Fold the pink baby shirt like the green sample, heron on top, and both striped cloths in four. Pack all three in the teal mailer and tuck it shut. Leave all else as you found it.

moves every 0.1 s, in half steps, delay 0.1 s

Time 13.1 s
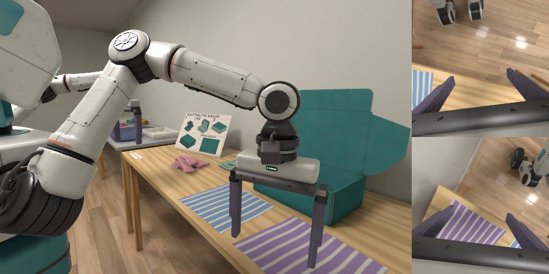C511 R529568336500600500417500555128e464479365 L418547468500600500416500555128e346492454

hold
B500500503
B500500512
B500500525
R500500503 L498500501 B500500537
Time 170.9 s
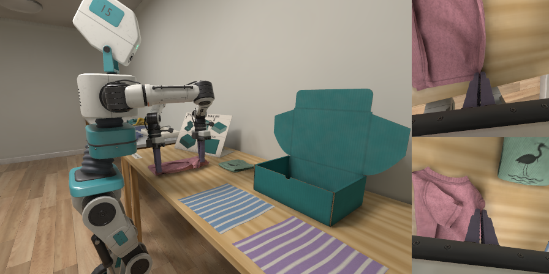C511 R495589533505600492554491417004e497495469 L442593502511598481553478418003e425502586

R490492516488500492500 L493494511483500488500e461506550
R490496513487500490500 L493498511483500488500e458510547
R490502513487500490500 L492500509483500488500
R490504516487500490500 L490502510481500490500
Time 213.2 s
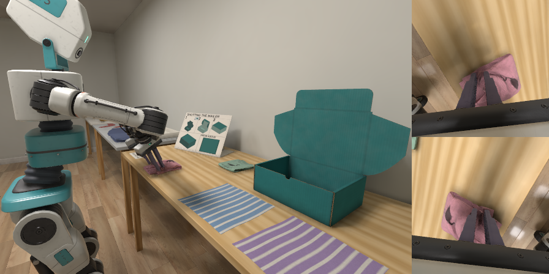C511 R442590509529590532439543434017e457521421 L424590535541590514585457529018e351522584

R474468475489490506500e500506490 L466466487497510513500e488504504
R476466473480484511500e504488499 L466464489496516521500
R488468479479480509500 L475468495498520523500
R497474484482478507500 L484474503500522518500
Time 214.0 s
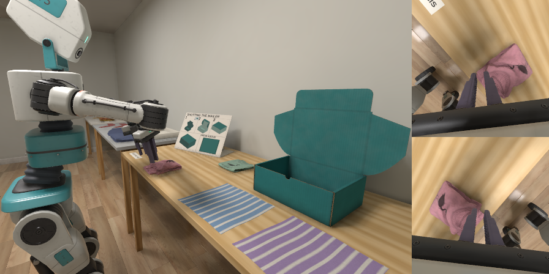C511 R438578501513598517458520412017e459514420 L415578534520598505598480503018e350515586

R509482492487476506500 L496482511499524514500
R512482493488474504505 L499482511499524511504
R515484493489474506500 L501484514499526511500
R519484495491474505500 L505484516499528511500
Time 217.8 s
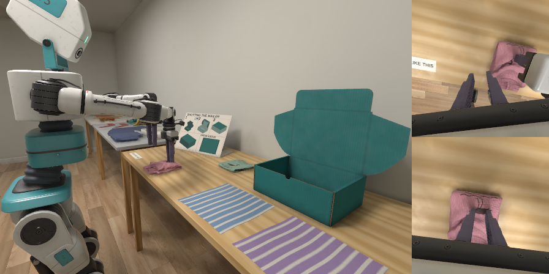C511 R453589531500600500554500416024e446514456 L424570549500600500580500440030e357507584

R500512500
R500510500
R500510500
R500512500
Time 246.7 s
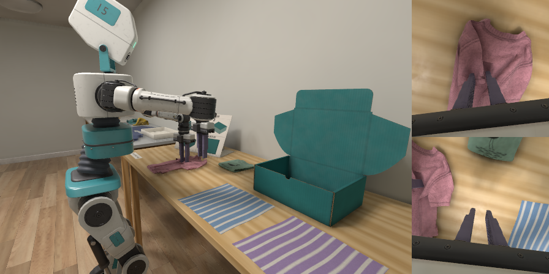C511 R497574501500600500562500421026e498508426 L470597550500600500582500443027e410522594

hold
hold
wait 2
L500500500500500500494
hold
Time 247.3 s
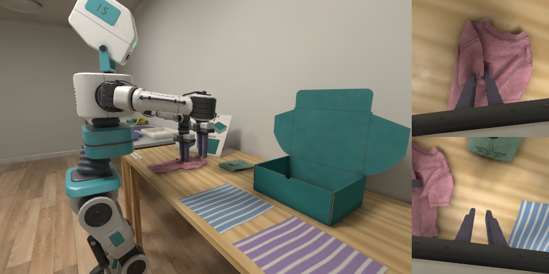C511 R497574501500600500562500421026e498508426 L470597550500600500582500443015e410522594

hold
hold
L500500500500500500495
hold
hold
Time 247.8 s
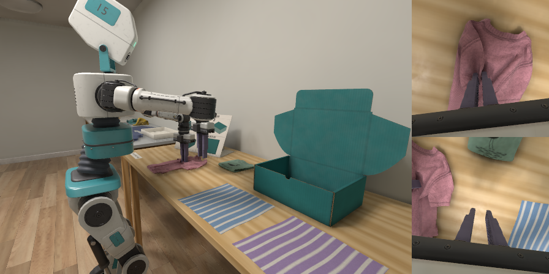C511 R497574501500600500562500421026e498508426 L470597550500600500582500443009e410522594

hold
L502500499500500500497
hold
L500500500500500500504
hold
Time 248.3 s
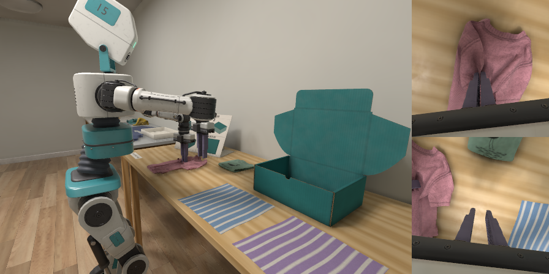C511 R497574501500600500562500421026e498508426 L470597549500600500582500443004e410522594

L500500500500500500495
hold
hold
hold
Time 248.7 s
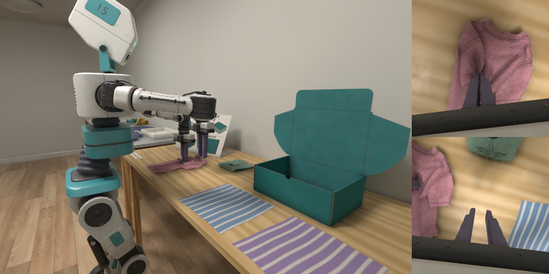C511 R497574501500600500562500421026e498508426 L470597550500600500582500443003e410522594

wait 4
L502496499499498498500
L502490499499494498500
L506484498500490500500
L510480497501486502500
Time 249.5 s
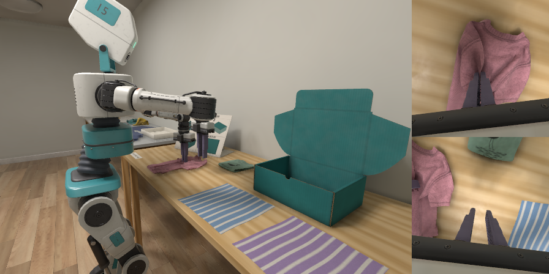C511 R497574501500600500562500421026e498508426 L471595549501600499584499446003e410521594

L513484497500482500500
L513490497500480500500
L515494496500480500500
L516496495502480499500
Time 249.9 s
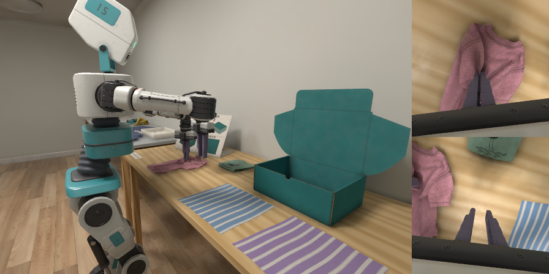C511 R497574501500600500562500421026e498508426 L474592548500600500591500459003e412520592

L516498497502480499500
L516498497500480500500
L516498497500478500500
L516498497500478500500
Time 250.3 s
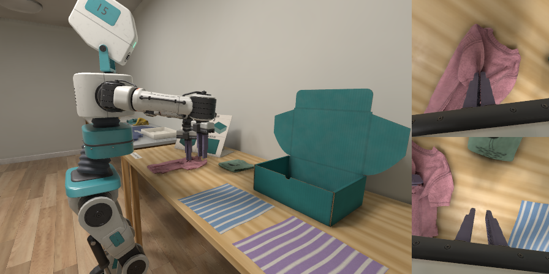C511 R497574501500600500562500421026e498508426 L477592547500600500597500474003e415521589

L516502500500480500500
L516504500499480498500
L514506499499480498500
L516508500500480500500
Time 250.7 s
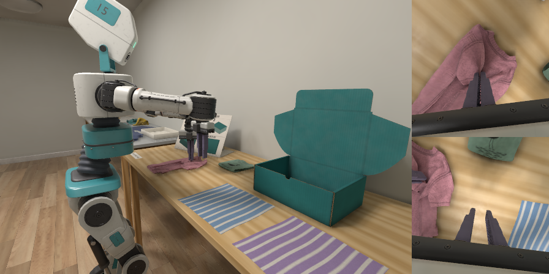C511 R497574501500600500562500421026e498508426 L481592547501600500599499490003e416521587

L517510502500480500500
L514512501500480500500
L511510501502486499500
L508506501502492499500
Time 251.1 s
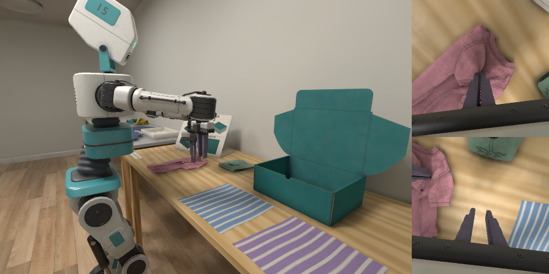C511 R497574501500600500562500421026e498508426 L484595548501600500600499504003e418522584

L503504500500496500500
hold
hold
hold
L500500500500500500510
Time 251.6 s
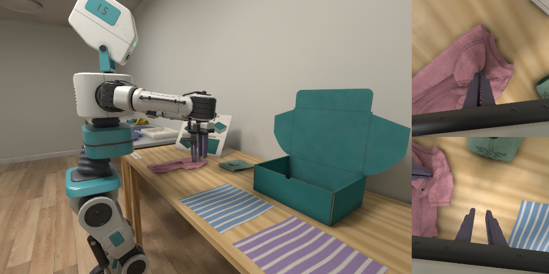C511 R497574501500600500562500421026e498508426 L484595548501600500600499505003e418522584

L501498504500500500508
L504498507498500501519
L505498509
L505500509
hold
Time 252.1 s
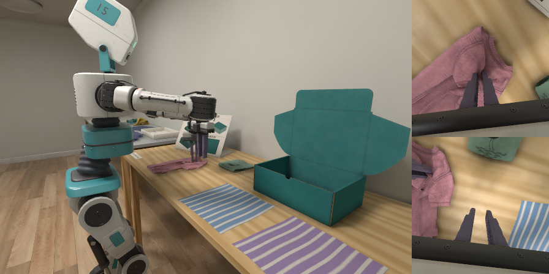C511 R497574501500600500562500421026e498508426 L485595549500600499600500505021e418522584

hold
hold
L498486501
L498470501501498502500
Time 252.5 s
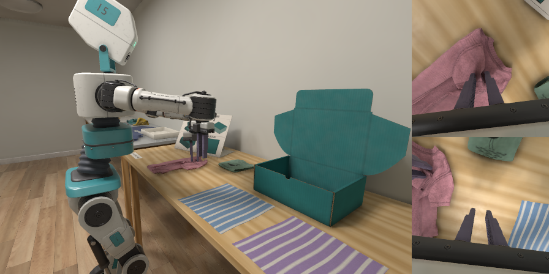C511 R497574501500600500562500421026e498508426 L485594550500600499600500505022e418522584

L495450504
R498500501 L489438509500498500506
R495500504 L481446518500496500500
R494500505501500502500 L473464524500494500500
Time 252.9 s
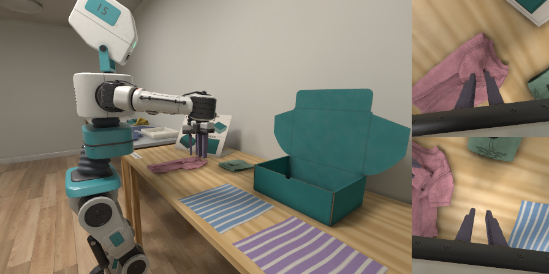C511 R497574501500600500562500421026e498508426 L483582552500600500600500507022e417516588

R491504508 L462474536500494500500
R487506513501502502500 L453476546501494502512
R484508518504502502500 L443480557501494502500
R482510520 L440484562498496501500
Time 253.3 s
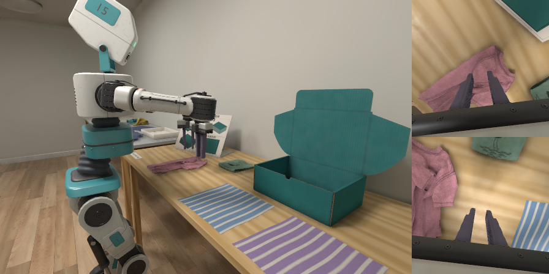C511 R494575504499600502561502421026e498509428 L473577562500600501599500512034e408514599

R481510521504500502500 L438488563498496501500
R481512521503502503500 L441492564501494502500
R481512521503502503500 L444496561501494502500
R479514522504502502500 L447498556498496501500
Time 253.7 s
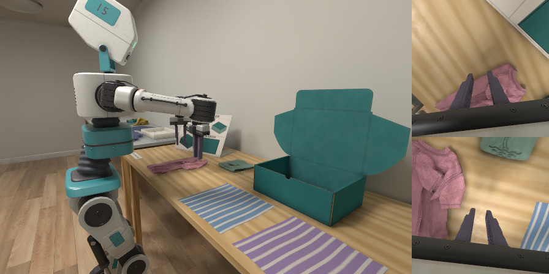C511 R490578509497600504560505420026e498511431 L460575576500600501599500516034e393514609

R479518525 L449498555498496501500
R479520525503500503500 L450500556501494502500e439488524
R477524526503500503500 L452502558501494502500
R476526530504502502500 L452500558
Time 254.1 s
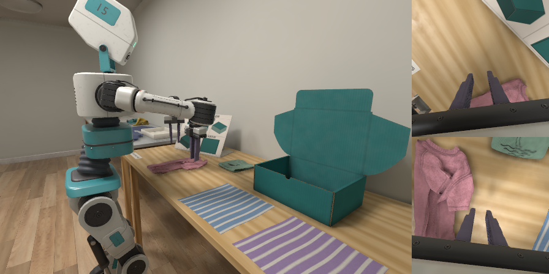C511 R485582515495600506560508420026e498514436 L449575589500600501598500520034e379512615

R473528533 L452500558500496500500
R474528532504500502504 L455500555500496500506
R481522524 L465500542
R489514514 L479500525501498502500
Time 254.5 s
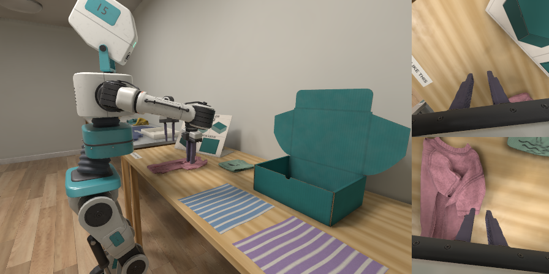C511 R480588521494599509559510420026e497518441 L440575601500600500598500522038e366511617

L492500512
R498502501
hold
hold
hold
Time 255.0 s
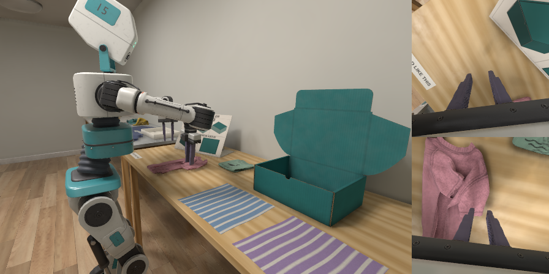C511 R479589522494599509559511420030e497518442 L439575602500600501597500523040e365510617

hold
R500508500500502500500
R498516501498504501500
R500522503497504500500
R500524503499504498500
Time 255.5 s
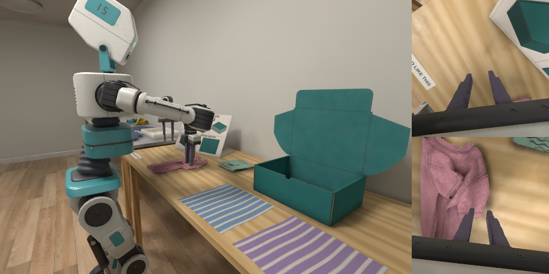C511 R479592522494600508557510419030e496520443 L439575602500600501597500523040e365510617

R497524503499504498500
R497518503
R500510503
hold
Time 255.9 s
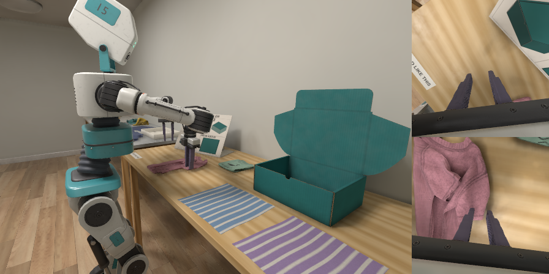C511 R479596523495600507556509417030e496522444 L439575602500600501597500523040e365510617

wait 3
R500502500
R500506500
R500510500
R502512499
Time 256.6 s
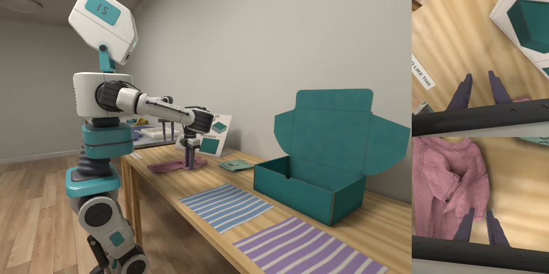C511 R479597523495600508556509417030e496522444 L439575602500600501597500523040e365510617

R502512499
R500510500
R500510500
R500500500
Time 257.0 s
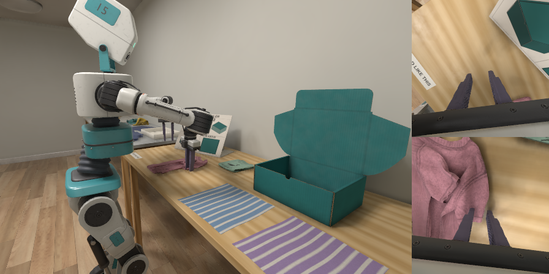C511 R479598523495600507556509417030e495523444 L439574602500600501597500523040e365510617

hold
hold
hold
hold
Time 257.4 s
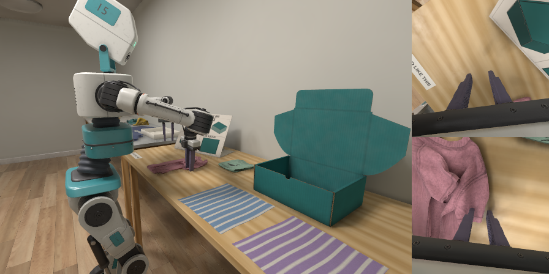C511 R479598523495600507556509417030e495523444 L439575602500600501597500523040e365510617

hold
hold
R500502500
R500504500
R500508500
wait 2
R500508500500500500494
R498506501
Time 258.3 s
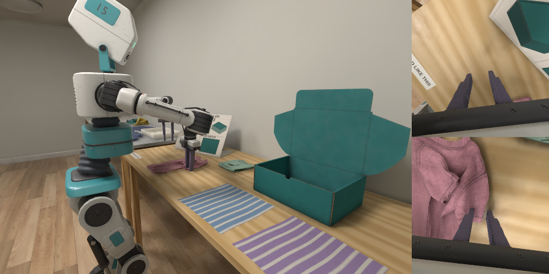C511 R479598523495600507556508417030e495523444 L439575602500600501597500523040e365510617

R497506503500500500489
R495504507
R497504505501500502495
R497506505
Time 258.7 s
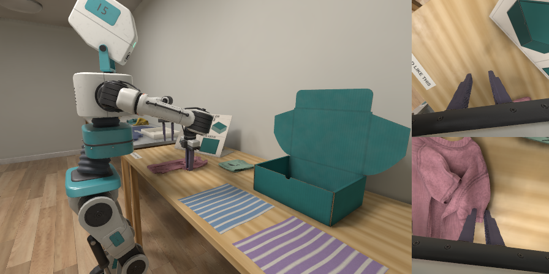C511 R478598524495600507556509417014e495523445 L438575602500600501597500523040e365510617

R495506504500502500496
R495504504
R495506504498500501496
R495506504
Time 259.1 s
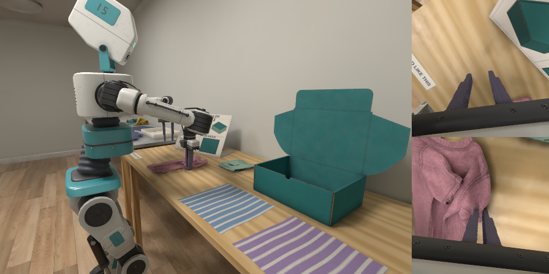C511 R478598524495600507555509417005e495523446 L439575602500600501597500523040e365510617

R495504504500498500495
R495506504
R497506505
hold
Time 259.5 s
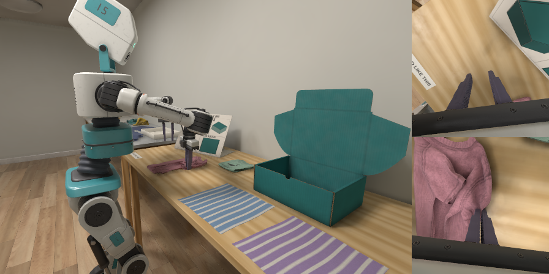C511 R477598525495600507556509417004e495523447 L439575602500600501597500523040e365510617

hold
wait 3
R498496501
R498488501500502500500
R498476507499504498500
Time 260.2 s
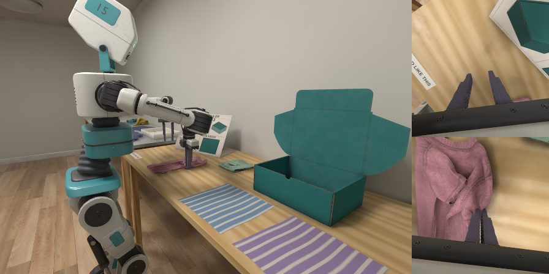C511 R477597526495600507555509417004e495523447 L439575602500600501597500523040e365510617

R498464510496506498500
R496460514496508498500
R495462519496512498500
R495466525496514495500
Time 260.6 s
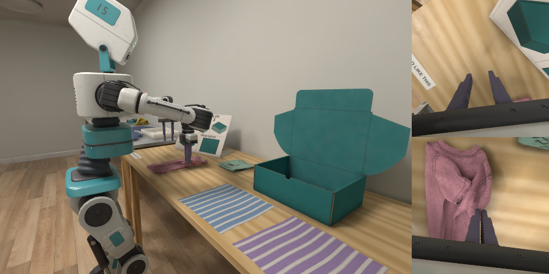C511 R476589529497600505550506413004e495519452 L439575602500600501597500523040e365510617

R494466531495516494500
R495470535495520491500
R495476538495522491500
R495486535497522490500
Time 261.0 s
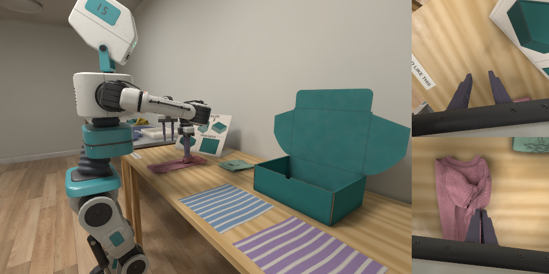C511 R475582536503600501537500407004e493516463 L439575602500600501597500523040e365510617

R497492534497522490500
R497498534498522491500
R497502531499520493500
R497502531501520492500
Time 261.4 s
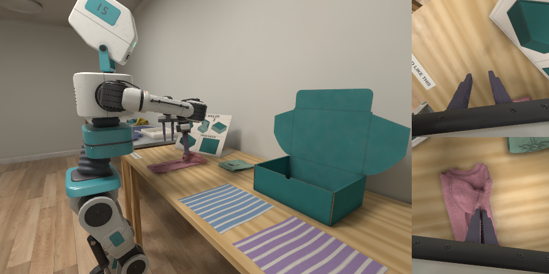C511 R474581543510600498521496402004e490515473 L439575602500600501597500523040e365510617

R497502531501520492500
R498504530501520492500
R498506530501522492500
R498506530501522492500
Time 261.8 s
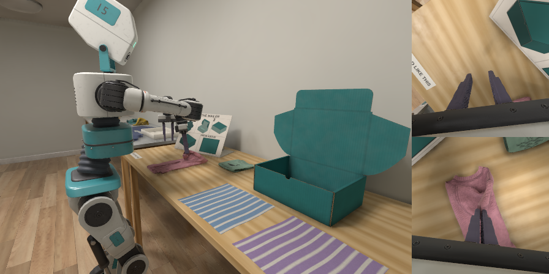C511 R474582550515599496505495400004e485514481 L439575602500600501597500523040e365510617

R498506530501520492500
R497514528501518492500
R499524527502518490500
R500532528502518490500
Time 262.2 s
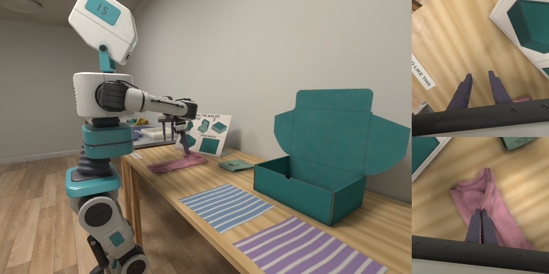C511 R474586557521598493489496401004e479515488 L439575602500600501597500523040e365510617

R500534528502518490500
R499528521502514493500
R500518513502508496500
hold
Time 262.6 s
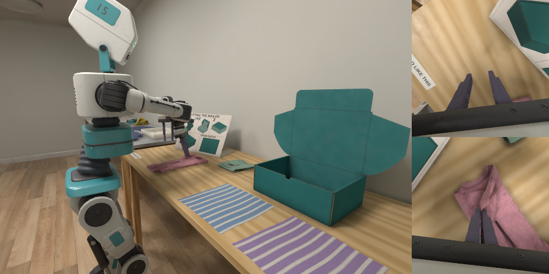C511 R474592561525596492479497402004e473518494 L439575602500600501597500523040e365510617

hold
R500500500
hold
hold
R503498495
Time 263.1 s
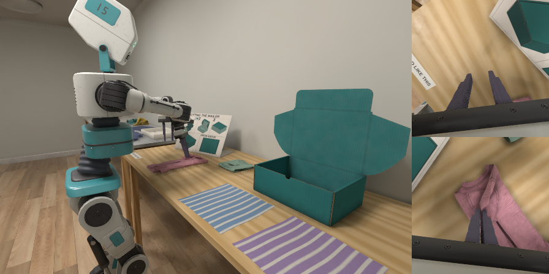C511 R474592561525596492479497402004e473518494 L439575602500600501597500523040e365510617

R505498488
R507500486
R507504486499500498500
R505510491
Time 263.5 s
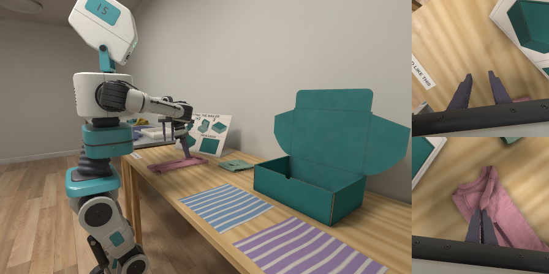C511 R475592559526596492479497402004e475518491 L439575602500600501597500523040e365510617

R503512495
R502508499
hold
R500500500
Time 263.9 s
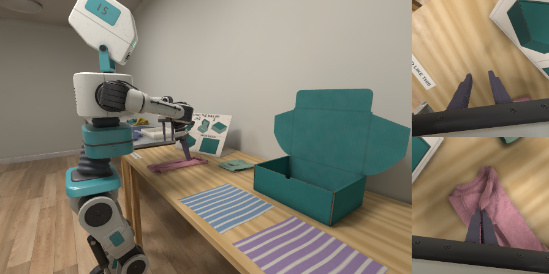C511 R476594558526596492479497402004e475519491 L439575602500600501597500523040e365510617

hold
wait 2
R502502496
R505502491
R507502486501502502500
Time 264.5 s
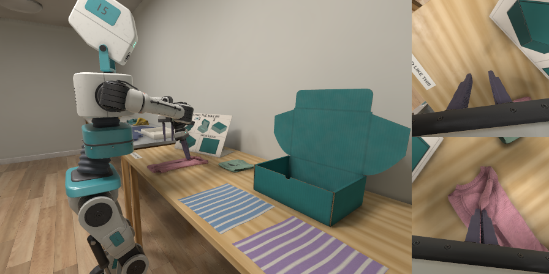C511 R476594557526596492479497402004e476519490 L439575602500600501597500523040e365510617

R505502488
R502502493
hold
hold
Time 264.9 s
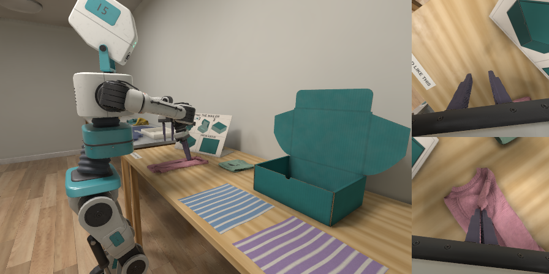C511 R477594555525596492478498402004e478519488 L439575602500600501597500523040e365510617

hold
R501498507500498500518
R503496513
R500492513
R496486508
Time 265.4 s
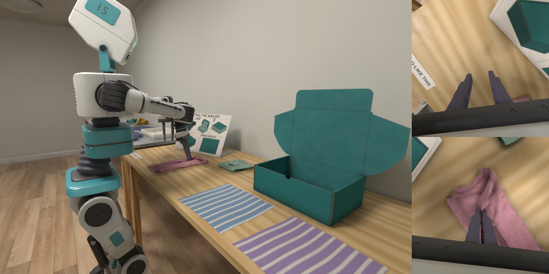C511 R477593557525596492479497402022e477519490 L439575602500600501597500523040e365510617

R494476505
R495470504500500500504
R496474501
R497478500
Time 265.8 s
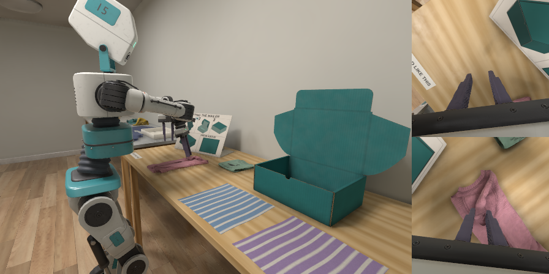C511 R476588558526596492479498402026e477517491 L439575602500600501597500523040e365510617

hold
R500496500
hold
R500500500
R502500499
R505494493501502502500
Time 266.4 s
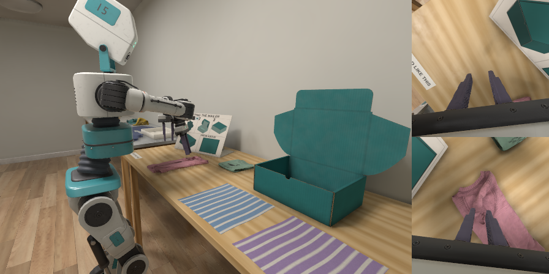C511 R476586558525596492479498402026e477515491 L439575602500600501597500523040e365510617

R508484488504506505506
R515472477508514509500
R523464465510518512500
R530468460510520515500
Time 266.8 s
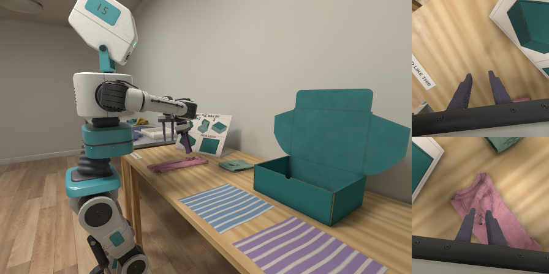C511 R478581554520598495472501404026e484514483 L439575602500600501597500523040e365510617

R533476458508522516500
R534484457505522516500
R536488455503522516500
R539492453503522516500
